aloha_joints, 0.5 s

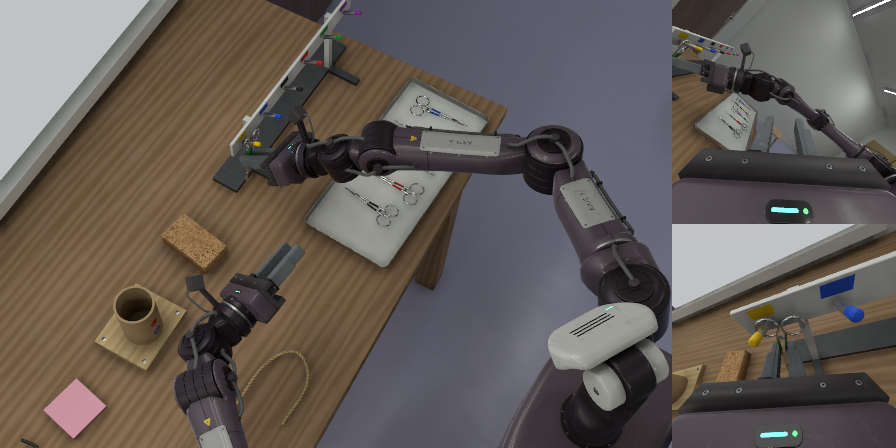R joints 74 44 -83 72 -22 -17 -72, 786 -238 883, 84 18 -51, 3 -96 -28, 9. L joints 65 31 -67 76 -27 50 -76, 575 -66 1015, -9 -99 7, -68 11 72, 30. Torso joints 627. Camera 130 514 2482, 25 -40 -88, -84 -54 1
[1.128, 0.544, -1.166, 1.332, -0.464, 0.874, -1.322, 0.27, 1.299, 0.776, -1.450, 1.259, -0.382, -0.300, -1.253, 0.08, 0.627]

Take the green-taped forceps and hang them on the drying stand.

[1.128, 0.544, -1.166, 1.332, -0.464, 0.875, -1.322, 0.27, 1.297, 0.778, -1.450, 1.261, -0.381, -0.300, -1.253, 0.33, 0.627]
